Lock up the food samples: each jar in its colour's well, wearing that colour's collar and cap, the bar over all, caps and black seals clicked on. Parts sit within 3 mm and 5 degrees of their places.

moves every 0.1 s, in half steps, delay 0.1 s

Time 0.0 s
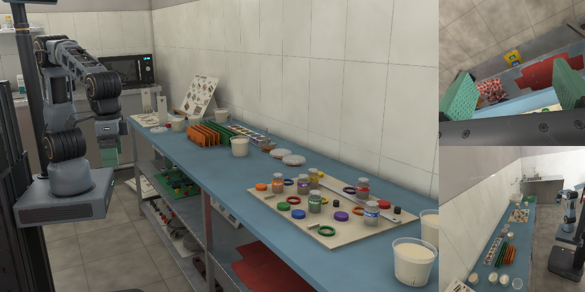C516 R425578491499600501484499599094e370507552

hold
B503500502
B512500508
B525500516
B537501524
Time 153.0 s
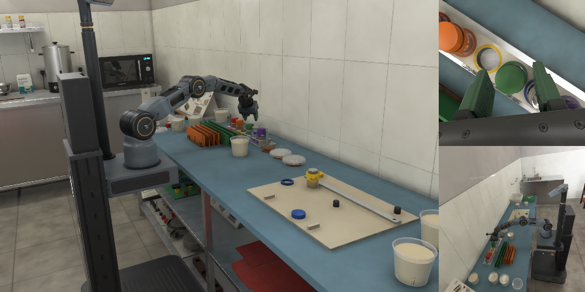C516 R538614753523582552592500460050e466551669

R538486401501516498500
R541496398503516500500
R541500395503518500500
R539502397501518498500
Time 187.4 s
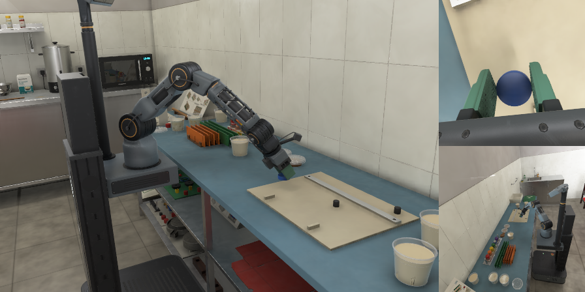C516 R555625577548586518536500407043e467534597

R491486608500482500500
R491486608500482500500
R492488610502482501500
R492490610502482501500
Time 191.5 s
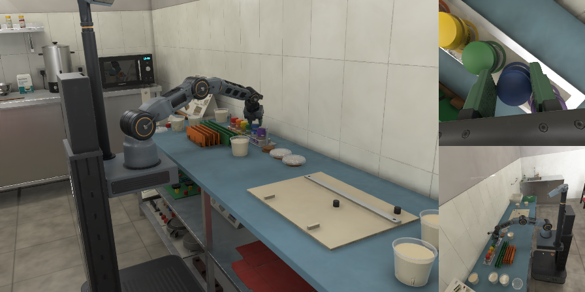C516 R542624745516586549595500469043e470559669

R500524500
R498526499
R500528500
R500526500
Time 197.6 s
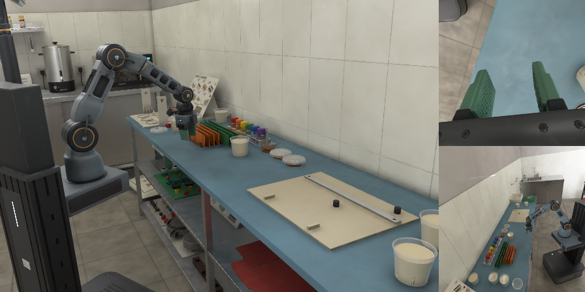C516 R455612658504600508543491590049e395517611

B488499512
R504502498 B494499498
R503502500 B489500485
B478500470
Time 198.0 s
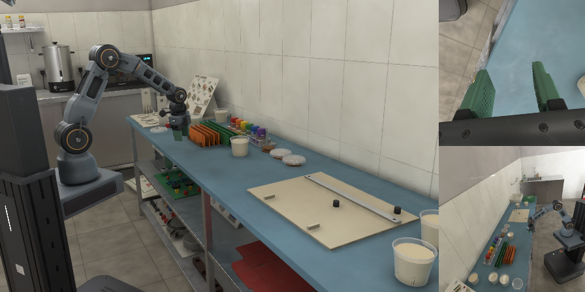C516 R453613654504600507543492590049e392517607

R500498494500502500500 B467501456
B459502443
B452503433
R500498497 B446503427
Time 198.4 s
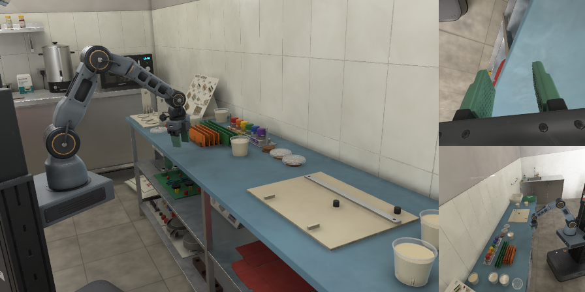C516 R454612624505600507557492582049e387517587

B443504423
B442504421
B443504423
B447504429
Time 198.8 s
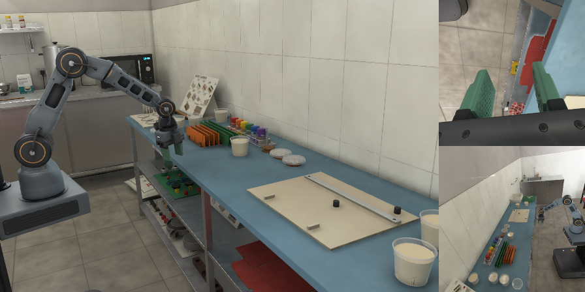C516 R446612576506600505575492565049e374517560

B453503436
B460503448
R500500503 B468502461
B479501474
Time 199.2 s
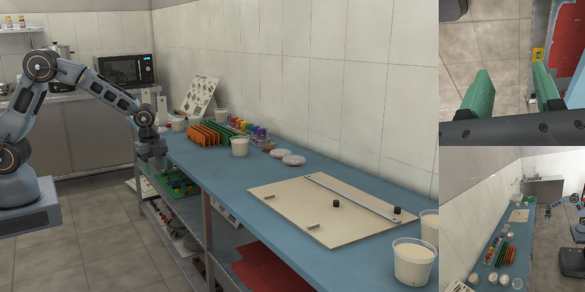C516 R437612551507600505584492554049e362517543

R502502504 B490501489
R503502505
hold
hold
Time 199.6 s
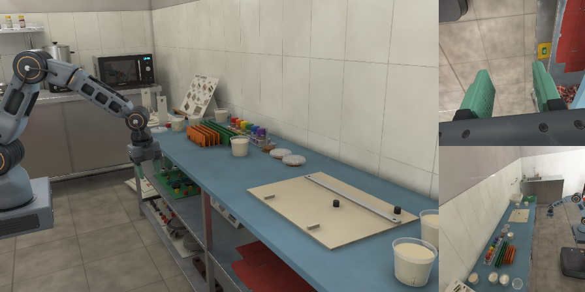C516 R435612548507600504585492553049e360517541

hold
B500500500
B504500494
B513500483
B523499467
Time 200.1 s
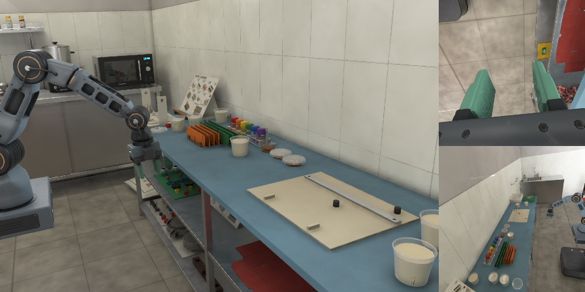C516 R437612547507600504585491551049e362517541

R503502500 B533499452
B541498441
R503500497 B548497433
B553496426
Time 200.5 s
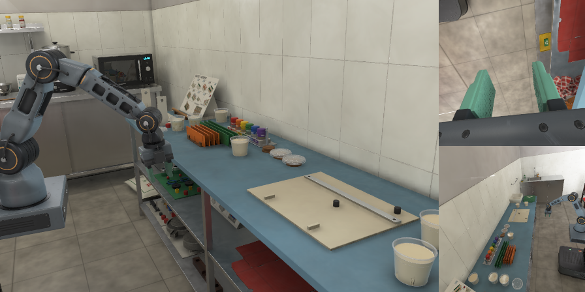C516 R454612532508600503593492537049e378517538

B556496423
B556496424
B554496426
B550496432
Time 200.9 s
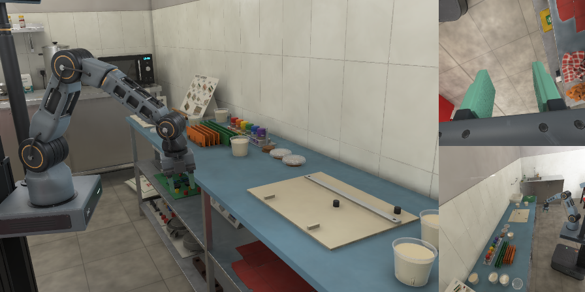C516 R471612510508600501598492518049e400517529

B544497441
B537498453
R499500502 B528498465
B517499478
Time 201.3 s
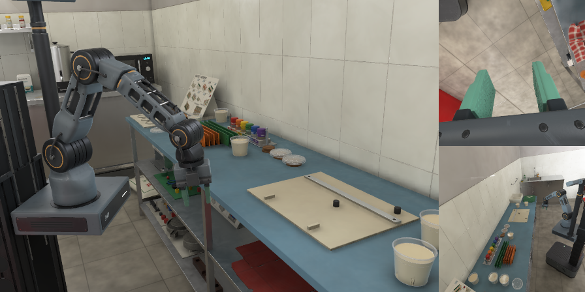C516 R481612488508600500600492502049e414517520

B508499493
R497498503 B507499508
B515499521
R503500503 B526500536
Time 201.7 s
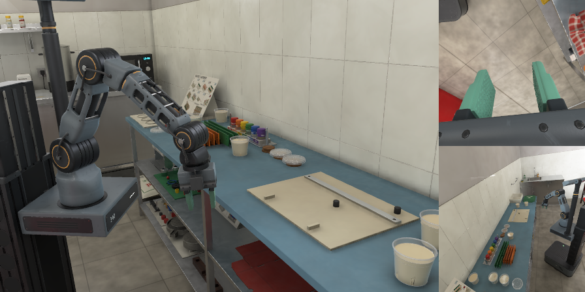C516 R486612487508600500600492501049e418517520

B536501550
R503500503 B545502562
B551503570
R503502503 B556503576
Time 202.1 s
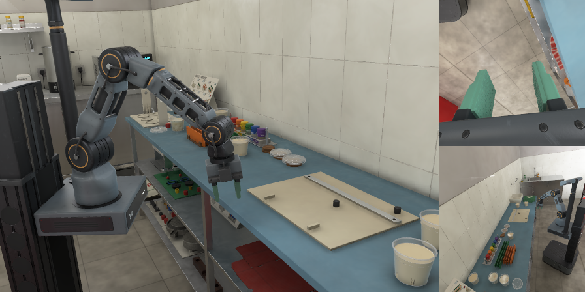C516 R512612507508600501598492517049e439517528

B559504579
B560504580
B558504578
B554504572
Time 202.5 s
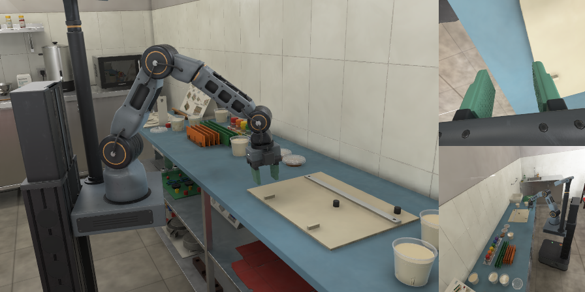C516 R538612536508600503593492536049e465517544

B548504565
B541503554
B533502540
R500500497 B522501527
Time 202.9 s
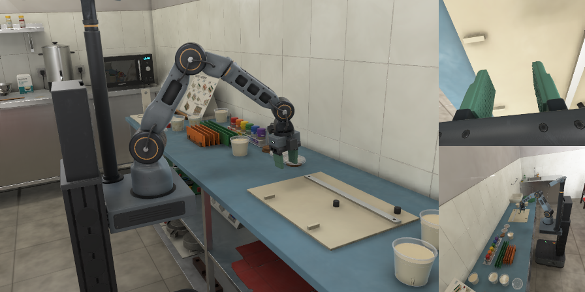C516 R555612566507600504585492552049e481517559

B511501513
R498498496
hold
hold
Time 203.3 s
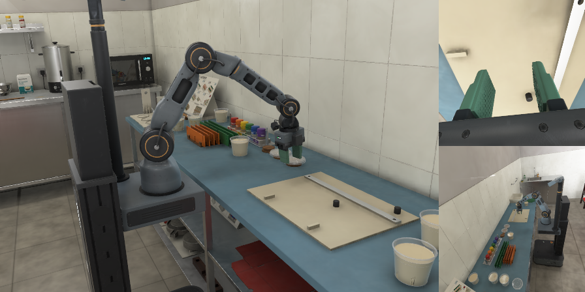C516 R558612572507600504583492555049e483517562

hold
R511502496 B500500500
R525504490500502500500
R545508481500504500500
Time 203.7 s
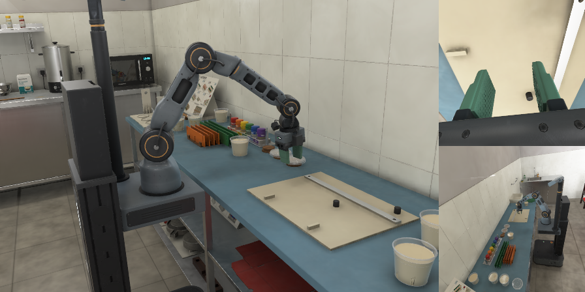C516 R560612571507600504583492555049e485519561

R565510474500506500500
R580514469500508500500
R588516465500508500500
R590518464500508500500
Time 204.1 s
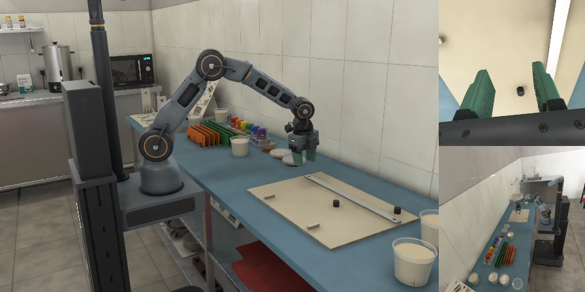C516 R577615565507600504586492550049e497528560

R590522464501508498500
R588524465500508497500
R581526467500508497500
R568528474
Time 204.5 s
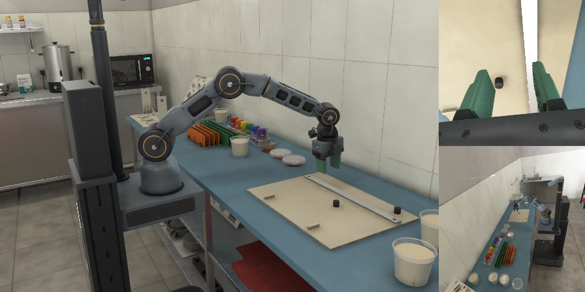C516 R593620558507600504588492546049e511544556

R551530481500504500500
R530526489
R512520495
R504508498
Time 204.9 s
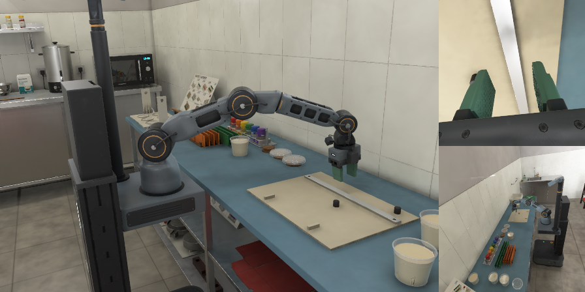C516 R602626555507600504590492544049e516556555

hold
R500500500
hold
R500502500500500500489
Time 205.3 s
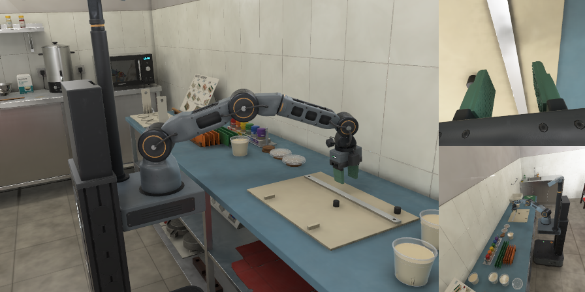C516 R603626555507600504590492544049e516556555

R500512500
R500524500
R501536498
R503544500
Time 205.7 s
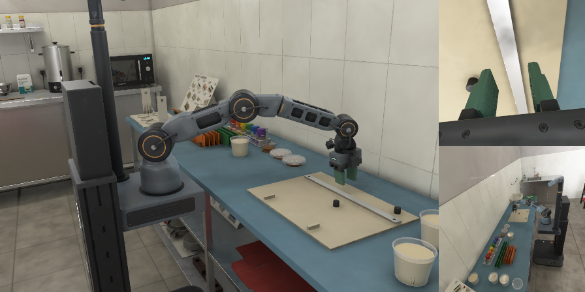C516 R603630555507600504590492544038e517558555

R503548500
R503546500
R501536498
R500524500
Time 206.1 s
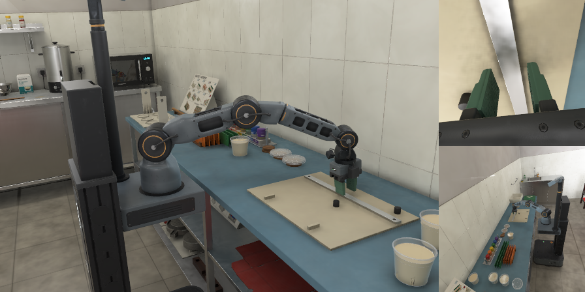C516 R603639554507600504590492544038e519563555

R500512500
hold
hold
R500500500500500497462
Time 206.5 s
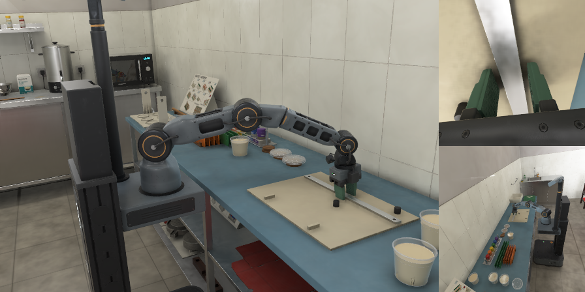C516 R603642554507600504590492544038e519564555

hold
R500500500500500500500
hold
hold
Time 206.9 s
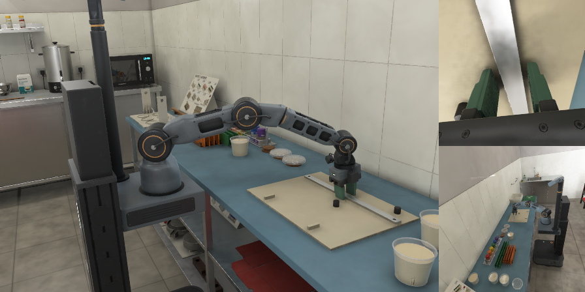C516 R603642554508600504590491544032e519564555

hold
hold
hold
R500494500
R500484500
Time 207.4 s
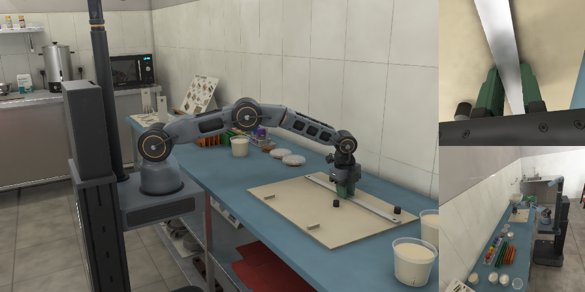C516 R603641554508600504590491544024e519563555

R492468509
R478454523
R460444540501500498500
R448444553
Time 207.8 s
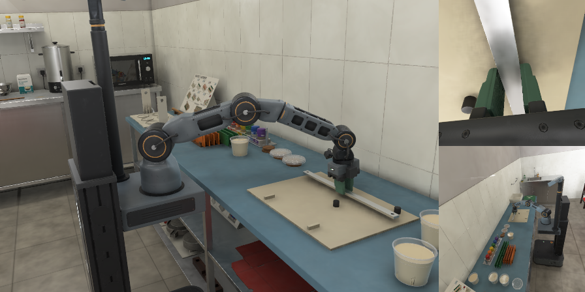C516 R599633559509600504590490543024e515553557

R439448561501500498500
R435452566501500498500
R434454567501500498500
R434456570501498498500
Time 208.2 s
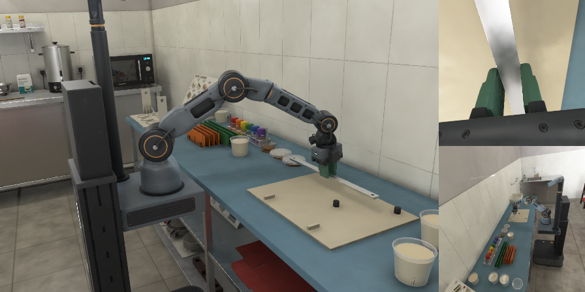C516 R587624570510599505590489543024e504536563

R433462569501498498500
R431464570503500497500
R431468570
R430472572501500498500
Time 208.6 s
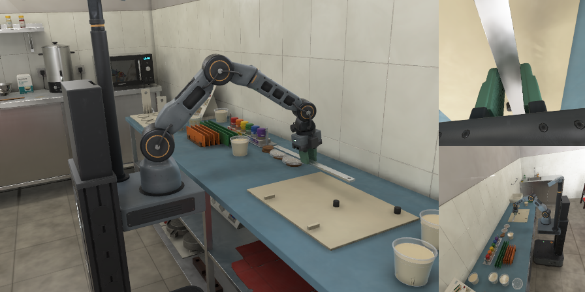C516 R573616585513599506589486543024e492524568

R431480573501498498500
R430484574
R430488572501500498500
R430492572503500497500
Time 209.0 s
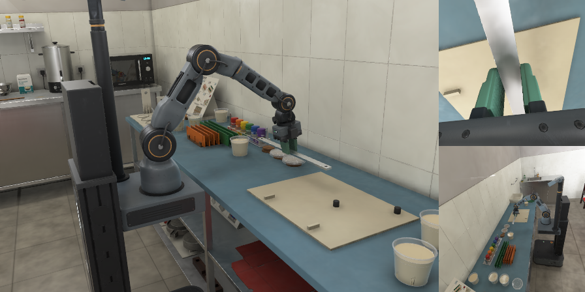C516 R556612602514599506589485544024e481518572

R438494565
R448496553
R462500538
R476502524501500498500
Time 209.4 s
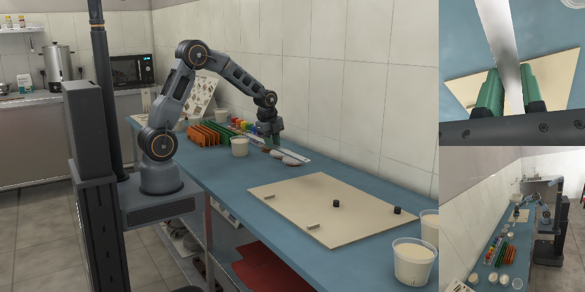C516 R545611613515599507588483544024e475515575

R488504514
hold
hold
hold
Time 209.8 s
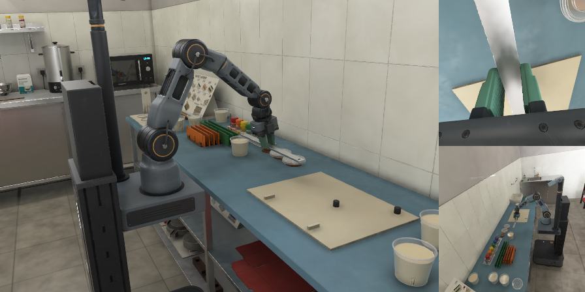C516 R543612615516598507588482543024e474515576

B498500498
B492500490
B484500478
B475501466
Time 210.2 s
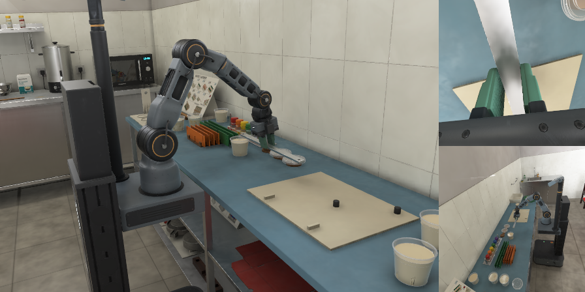C516 R542612612516598507589483542024e472515573

R500496497 B467501456
B460502447
B454503439
R500498497 B448503431
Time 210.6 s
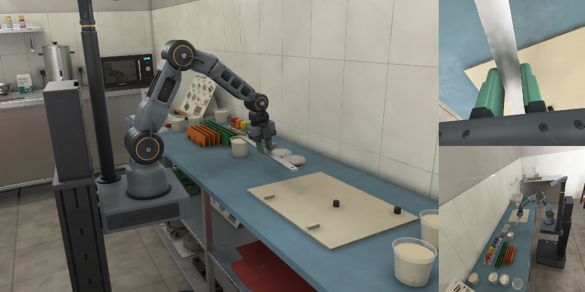C516 R536612590517598505594483529024e460515560

B444504428
B441504423
B439504421
B439504422
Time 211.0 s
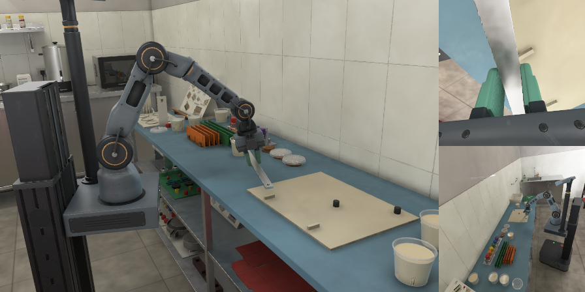C516 R520612557517598501598483508024e438515545

B440505421
B443504423
B446504430
B450503437
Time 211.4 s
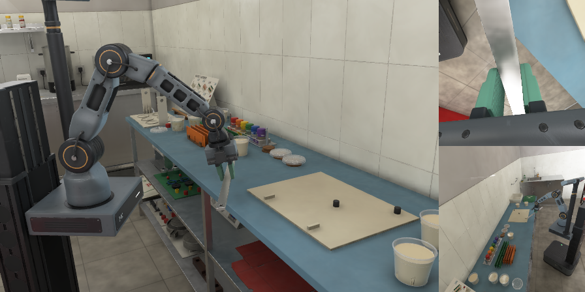C516 R495612528517598497597482485024e413515534

B456503443
B463502452
R502500501 B470502462
B478501474
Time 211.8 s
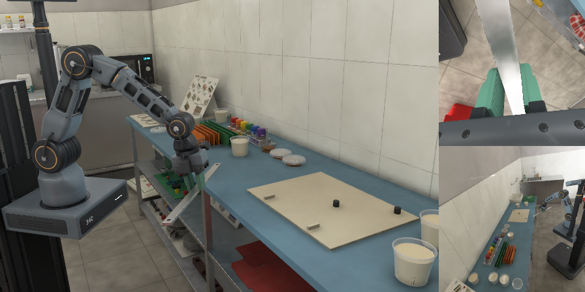C516 R472612510517598494593482468024e395515531

R500500503 B487501485
R503500503 B495501496
B494501506
B486501517
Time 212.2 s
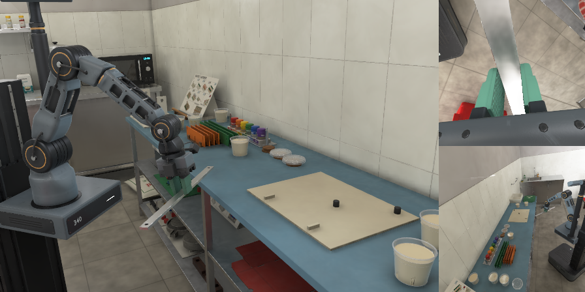C516 R468612509516598494593483466024e391515532

B476500530
R497496503 B468499545
B460498556
R499498502500498500500 B453498564
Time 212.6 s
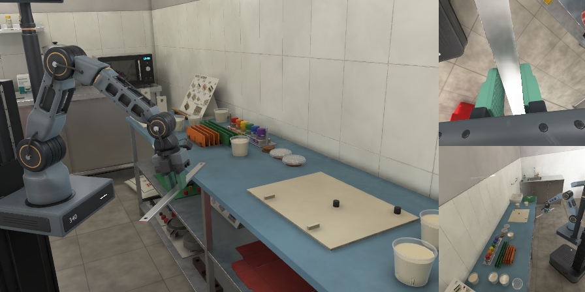C516 R460612524517598495595483474024e380515541

B447497571
R499498502 B442496579
B438495583
B436495584
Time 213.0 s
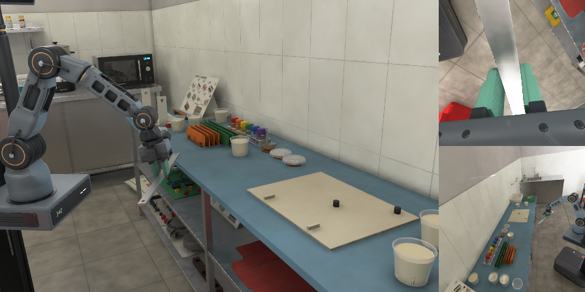C516 R440612554517599499598483495024e357515555

B436494583
B437494582
B440495577
B444495570
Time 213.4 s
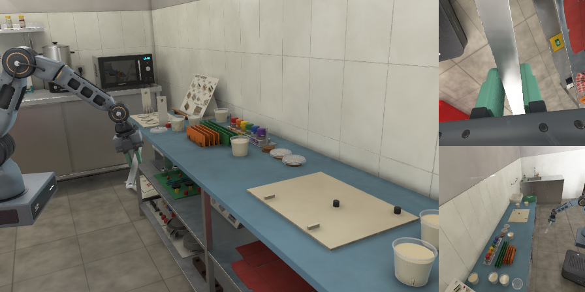C516 R405612587517598503596483522024e329515564

B449496564
B455496555
R501498498 B462497544
B470498534
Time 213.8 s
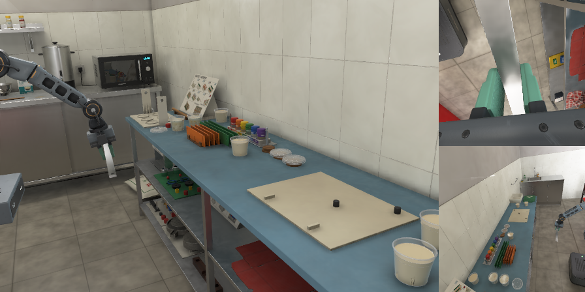C516 R381612601516598506591483537024e307515567

R503500497 B480498522
B489499512
R504500498
hold
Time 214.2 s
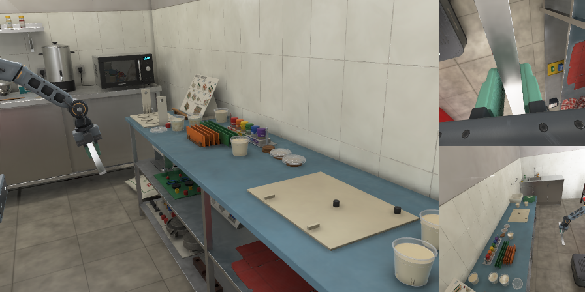C516 R370612604516598507589483542024e301515566

hold
hold
hold
B502500502
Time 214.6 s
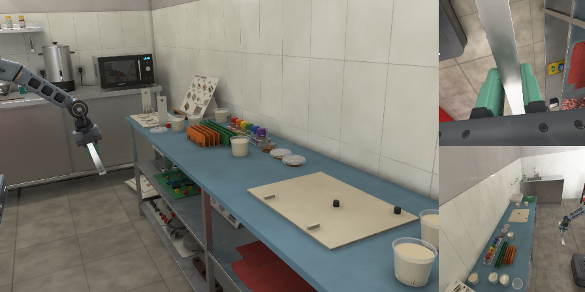C516 R371612604516598507589483542024e301515566

B508500510
B517500522
B526501537
R500500503 B535502549
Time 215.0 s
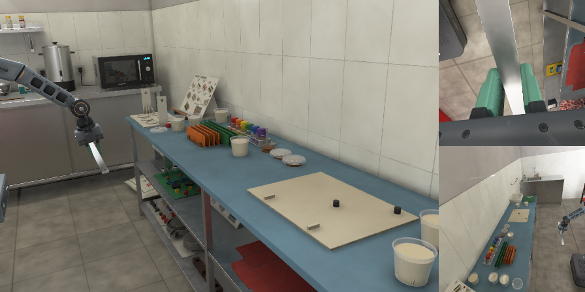C516 R374612612516598508587483546024e306515571

B543503559
B549503566
B554504572
R499498502 B559505578
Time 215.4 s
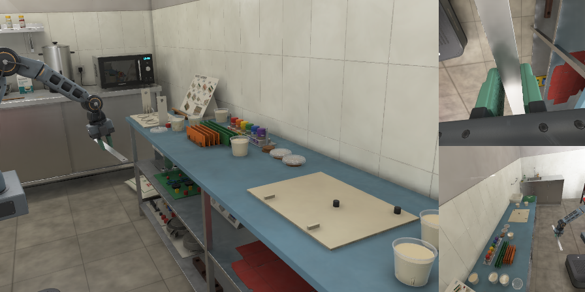C516 R376612642514598511577483561024e317515590

B562506581
B564506582
B564506580
B563506578
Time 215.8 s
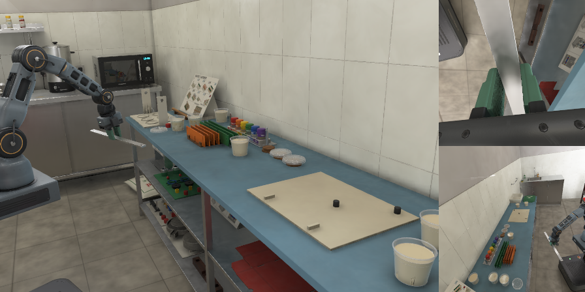C516 R373612677511598513563483576024e327515617

B560505574
B556505568
B551504561
B545503553
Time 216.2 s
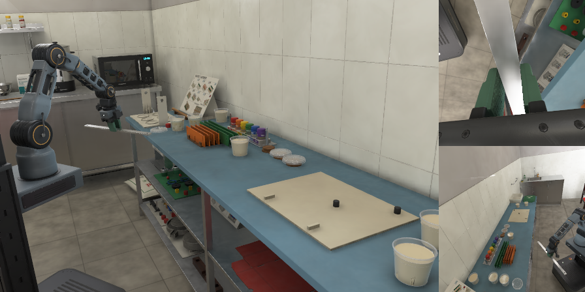C516 R360612716508599515542483589024e330515643

B537502543
B528502534
R500498497 B520502524
R503498497 B511501512
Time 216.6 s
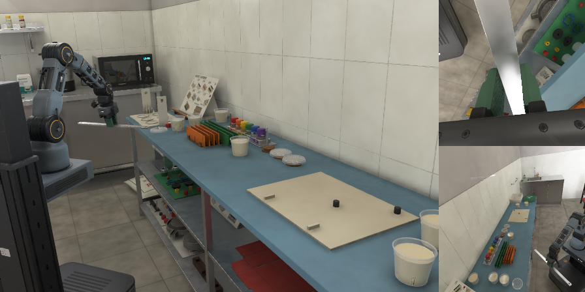C516 R352612732506599516533483593024e330515656

B505501501
B507501490
B516501479
R503500503 B525500465
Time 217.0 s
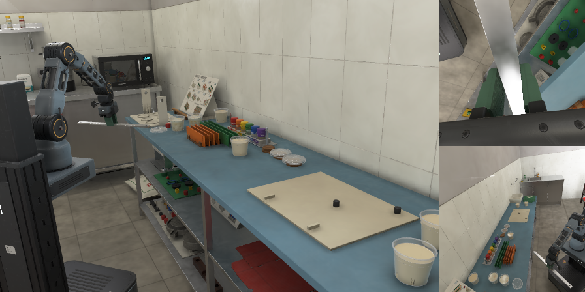C516 R354612735506598517533482593024e332515660

B533500451
B541499439
R503500500 B547498429
B552496420
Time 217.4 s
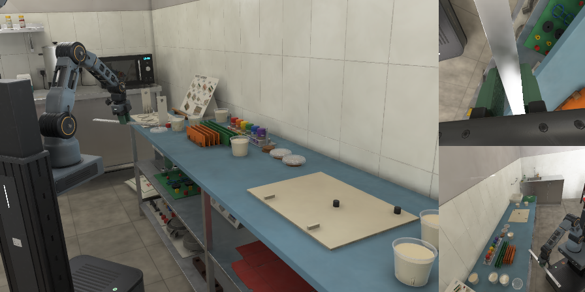C516 R376612743508598515545482588024e346515672

B557495416
B560495415
B561495415
R501498498 B561494415
